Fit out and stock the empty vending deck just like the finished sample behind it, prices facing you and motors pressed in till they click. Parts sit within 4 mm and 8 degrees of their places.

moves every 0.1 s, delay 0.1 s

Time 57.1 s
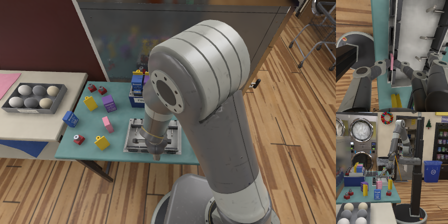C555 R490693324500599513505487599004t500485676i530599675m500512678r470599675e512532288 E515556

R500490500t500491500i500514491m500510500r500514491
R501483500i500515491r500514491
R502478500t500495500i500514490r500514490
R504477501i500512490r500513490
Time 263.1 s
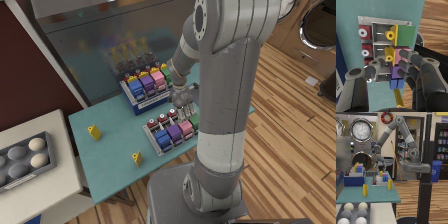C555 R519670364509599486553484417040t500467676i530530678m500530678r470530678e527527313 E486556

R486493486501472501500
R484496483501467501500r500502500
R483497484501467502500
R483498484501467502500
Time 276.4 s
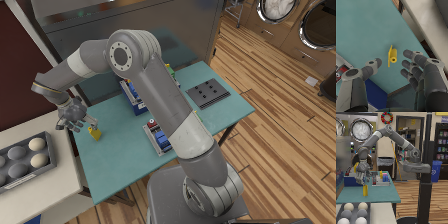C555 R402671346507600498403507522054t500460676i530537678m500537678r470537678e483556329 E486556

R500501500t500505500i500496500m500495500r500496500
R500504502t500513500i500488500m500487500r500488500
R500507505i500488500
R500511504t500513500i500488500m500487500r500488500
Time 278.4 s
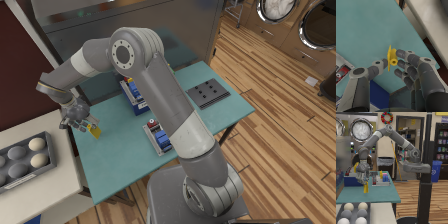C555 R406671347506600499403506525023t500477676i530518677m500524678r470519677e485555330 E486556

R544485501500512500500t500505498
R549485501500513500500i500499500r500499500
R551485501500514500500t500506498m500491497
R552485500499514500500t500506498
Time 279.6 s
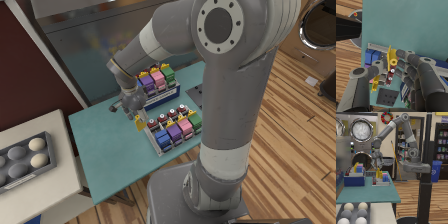C555 R471652349502600497436503577023t500477676i530518677m500523679r470518677e526522301 E486556

R539492501500510500500i500501500
R532496501500508499500t500503499m500493498
R522504500500506499500i500501500r500501500
R512512500t500502499
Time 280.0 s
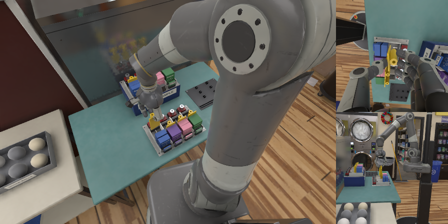C555 R487650349501600498448502585023t500477676i530519677m500524679r470519677e529518288 E486556

R505522500499501499500t500503499m500492497
R502529500
R500532501t500505499
R500530500t500506498i500499500m500492498r500499500e503509529
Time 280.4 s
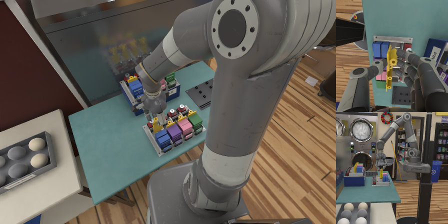C556 R490660349502600497449504586023t500476676i530520677m500523679r470520677e530520295 E486556

R500522499
R500515500
R499508499
R500503500t500504499
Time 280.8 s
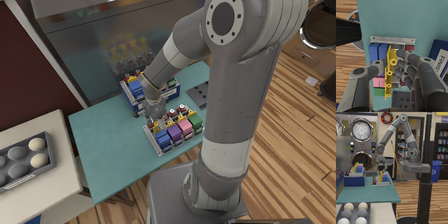C555 R489669349502600497449504586023t500477676i530519677m500523679r470519677e530523305 E486556

R501501500t500503499i500501500m500493498r500501500
Rt500502499
hold
Ri500501500r500501500
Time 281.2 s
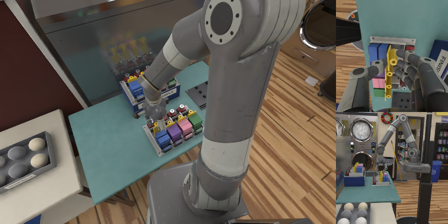C555 R489670349502600497449504586023t500477676i530519677m500523679r470519677e530523306 E486556

Rm500494498
Rt500504499
R500500500500501500500m500493498
R503499497500504501500t500505499
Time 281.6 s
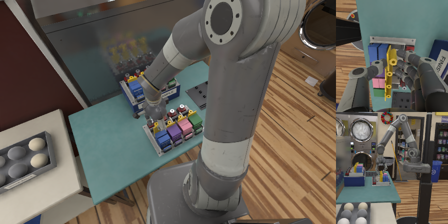C555 R489670349502600497449504586023t500476676i530520677m500523679r470520677e530523306 E486556

R505499494500507501500
R505500494
R503501496500502500500
hold
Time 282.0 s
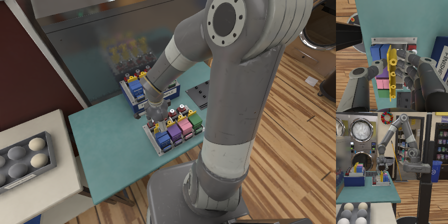C555 R491670347501600497455503589023t500476676i530520677m500523679r470520677e531523304 E486556

R500501500
R500502500i500499500r500499500
R500503500
R500504500t500506499m500492498
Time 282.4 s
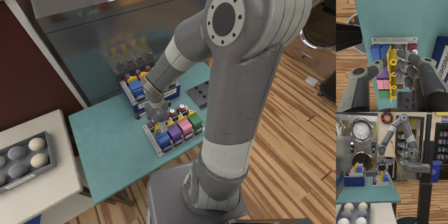C555 R491671347501600497456503590023t500476676i530520677m500523679r470520677e531523304 E486556

R500505500t500506498i500499500m500492497r500499500
R500508500t500506498m500491497
R500511500t500505498m500492497
R500511500t500504499m500493498
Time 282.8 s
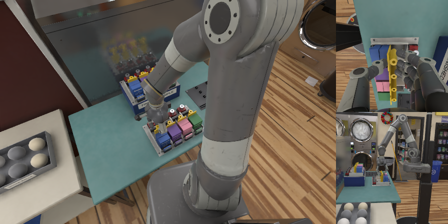C555 R491674347501600497456503590022t500477676i530519677m500523679r470519677e530524307 E486556

R500509500t500503499i500501500r500501500
R500505500
R500502500t500503499
R500501500m500494498
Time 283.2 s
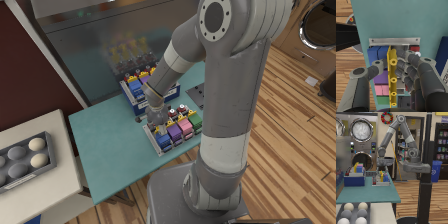C555 R491677347501600497456503590023t500477676i530519677m500523679r470520677e529525310 E486556

Rt500503499m500493498
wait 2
R500500500t500501499m500497499
R500501500t500501500m500501500
Rt500499500i500502500m500502500r500502500
R500499500t500497500i500503500m500503500r500503500
R500492500t500495500i500505500m500504500r500505500
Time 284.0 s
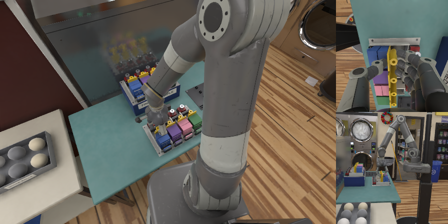C555 R491678347501600497456503590024t500476676i530520677m500524679r470520677e529526311 E486556

R500482499t500491500i500508500m500507499r500509500
R502472499t500485500i500515501m500513500r500515501
R504466499500499500500m500510500
R508459498501498500500i500510500m500507499
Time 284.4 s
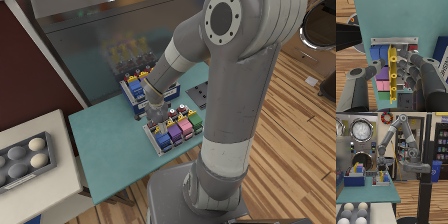C555 R491670346501600497456503590040t500468676i530528678m500532679r470529678e530522303 E486556

R512454496501498500500m500502499r500504500
R514453494500498500500t500499500
R513455495500497500500i500501500
R512461497500497500500
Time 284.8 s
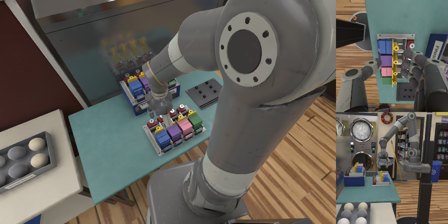C555 R496651345500600499453501588055t500460676i530538678m500538678r470537678e529517280 E486556

R511468497500498500500
R509476498
R507485498499499500500
R504498499
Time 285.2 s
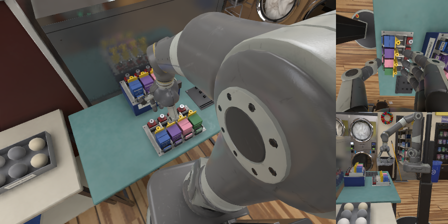C555 R501636344500600501450499587055t500460676i530538678m500538678r470538678e526516262 E486556

R502508500
R501508501
hold
hold
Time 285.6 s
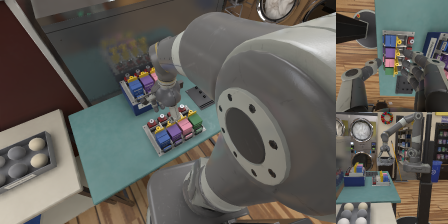C556 R502637343500600500449500586055t500460676i530538678m500538678r470538678e526516263 E486556

R500500499
hold
hold
hold
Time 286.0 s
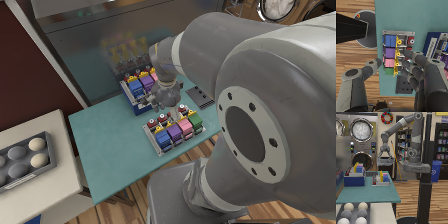C555 R502638343500600500449500586055t500460676i530538678m500538678r470538678e526516263 E486556

hold
hold
hold
hold
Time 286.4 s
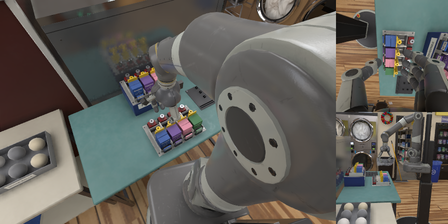C555 R502638343500600500449500586055t500460676i530538678m500538678r470538678e526516263 E486556

hold
